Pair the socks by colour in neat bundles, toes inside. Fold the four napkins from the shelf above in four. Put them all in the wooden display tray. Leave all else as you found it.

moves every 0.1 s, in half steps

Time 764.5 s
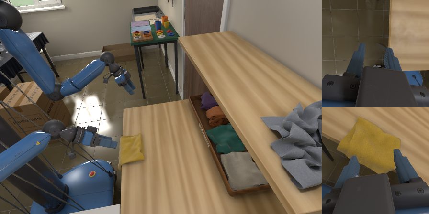C541 R434652369575563520557453432070e334616301 L446648461542591499497500400040e351623435

R496514499481488477500
R496514497481488475500
R496514497481490475500
R494514499481490475503
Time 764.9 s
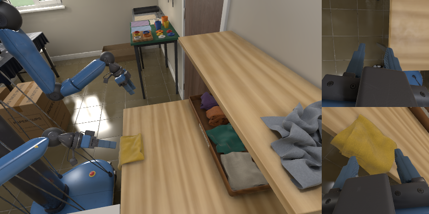C541 R433655369584550519552434445074e335614296 L446648461542591499497500400040e351623435

R494514499481490477500
R496514499481490477500
R496512499479490475500
R494512499479490475504
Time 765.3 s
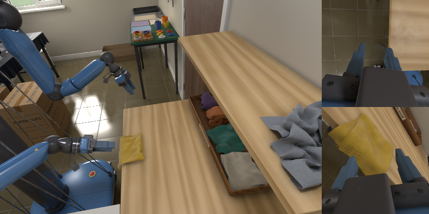C541 R432658369591537519541418461077e338614293 L446648461542591499497500400040e351623435

R494512499481490475500
R494512499481488477500
R494514501481488477500
R494514499481490475503
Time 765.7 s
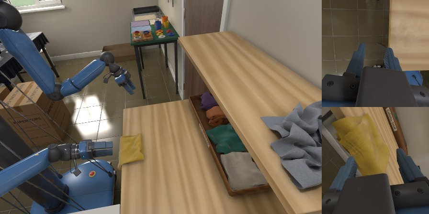C541 R431661369595523523528407477081e340614292 L446648461542591499497500400040e351623435

R494512501481490475500
R494514501481490475500
R496522499483494475500
R498526500488498474500
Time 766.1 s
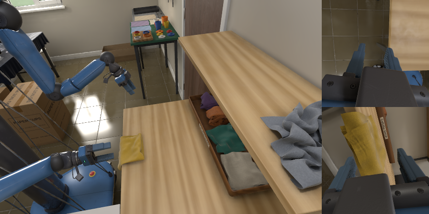C541 R429665369596507527510401492084e342616295 L446648461542591499497500400040e351623435

R498528500490500474500
R498528500489500476500
R498516502494500485500
hold
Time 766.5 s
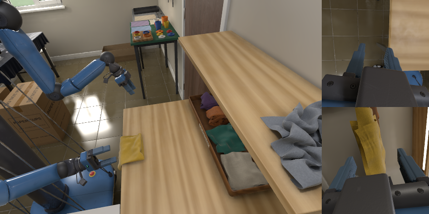C541 R429670369596493527493400498084e346619302 L446648461542591499497500400040e351623435

hold
R500500498
R504500499
R520498503
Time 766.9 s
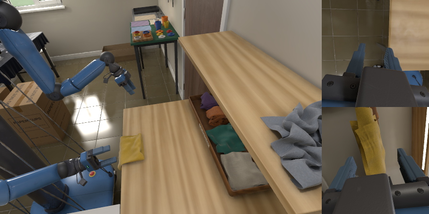C541 R429670369596493527493400498084e346619302 L446648461542591499497500400040e351623435

R538498505
R548498507
R548500507
R540500506
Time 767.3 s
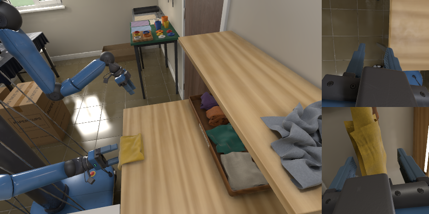C541 R437670370596493527493400498084e344620309 L446648461542591499497500400040e351623435

R532496503
R518492503
R506488501
R496490499
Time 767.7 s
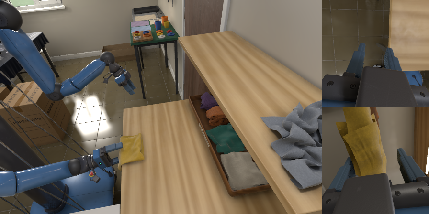C541 R443669371596493527493400498084e344621311 L446648461542591499497500400040e351623435

R492492499
R490492499
R486492498
R482492497
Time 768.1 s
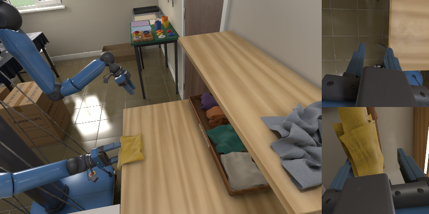C541 R441667371596493527493400498084e343620309 L446648461542591499497500400040e351623435

R480486497
R480482497
R482480495
R486478498
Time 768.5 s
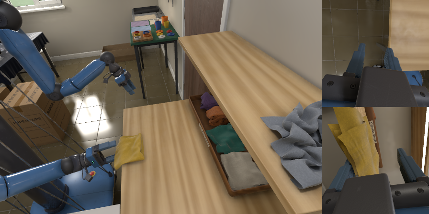C541 R437663370596493527493400498084e341619304 L446648461542591499497500400040e351623435

R486476498
R490476499
R492480499
R496488501
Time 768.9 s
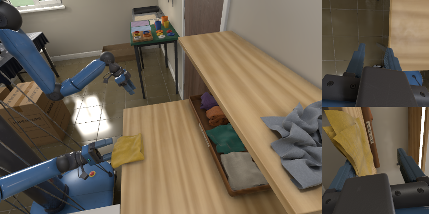C541 R434659370596493527493400498084e340617300 L446648461542591499497500400040e351623435

hold
hold
hold
R504508501500500500482
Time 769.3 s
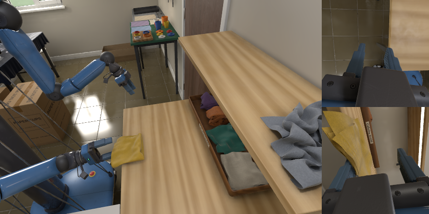C541 R434658370596493527493400498084e340617300 L446648461542591499497500400040e351623435

R506516501500500500464
R508518501
R508520501500500500460
R508520501500500500460
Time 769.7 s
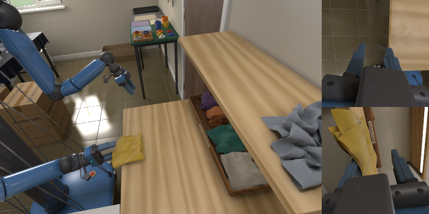C541 R436662370596493527493400498061e341618303 L446648461542591499497500400040e351623435

R508518501500500500460
R506516501500500500467
R504516501500500500468
R502516500
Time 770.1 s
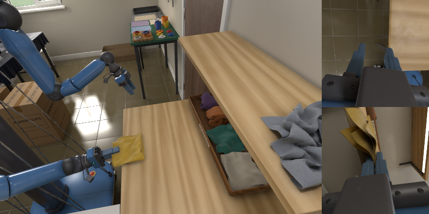C541 R437666370596493527493400498007e343619306 L446648461542591499497500400040e351623435

R500514500
R500508500
hold
hold
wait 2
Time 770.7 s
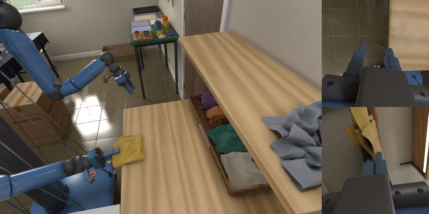C541 R437668370596493527493400498007e343620307 L446648461542591499497500400040e351623435

R504484499497500506500
R510468497496500512500
R510462497496500514500
R510462497496500514500
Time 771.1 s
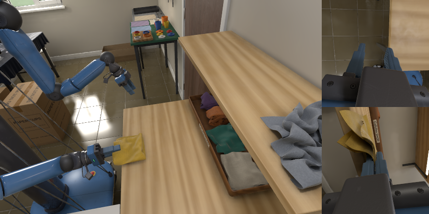C541 R440661370596502527502400501007e339618303 L446648461542591499497500400040e351623435

R519458495496500516500
R527452494495500520500
R527452494495500520500
R523458495493500517500
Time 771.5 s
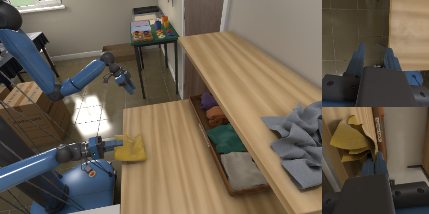C541 R445651369595516527516401505007e333616303 L446648461542591499497500400040e351623435

R523462493494500515500
R528466490496500514500
R530468488496500514500
R532470487496500516500
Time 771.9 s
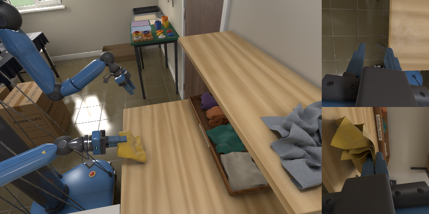C541 R451644366593527526526404508007e330616307 L446648461542591499497500400040e351623435

R532470487496500516500
R530470486496500516500
R531470484496500514500
R528470476496500512500
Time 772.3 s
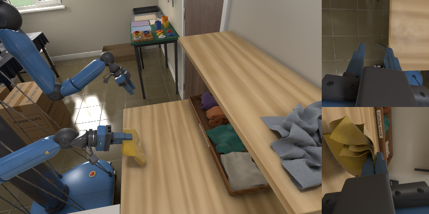C541 R458637362589538525536407510007e333618314 L446648461542591499497500400040e351623435

R525472465497500508500
R524474461497500506500
R524472461497500506500
R524472461497500508500
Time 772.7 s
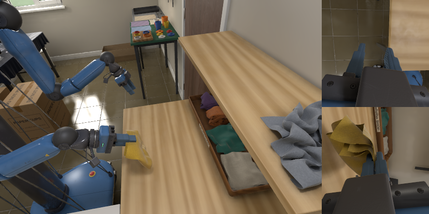C541 R464630354587543524541410512007e336620320 L445648461542591499497500400040e351623435

R526470463497500508500
R526470461499500506500
R521476467499500506500
R511488481
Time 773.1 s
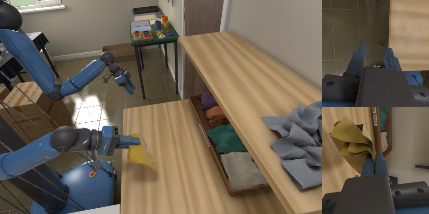C541 R469625346585547524545412513007e342622324 L446648461542591499497500400040e351623435

R503496494
hold
hold
hold
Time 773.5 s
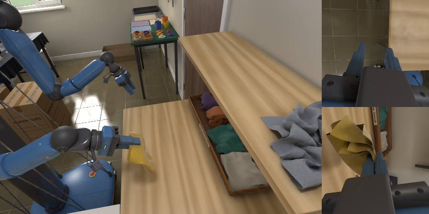C541 R469625346585547524545412513007e343622324 L445648461542591499497500400040e351623435

hold
hold
hold
hold
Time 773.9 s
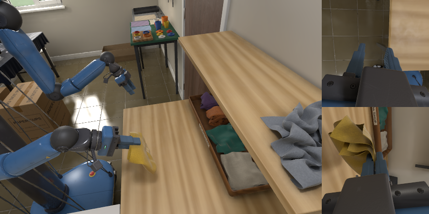C541 R469625346585547524545412513007e343622324 L446648461542591499497500400040e351623435

hold
hold
hold
hold
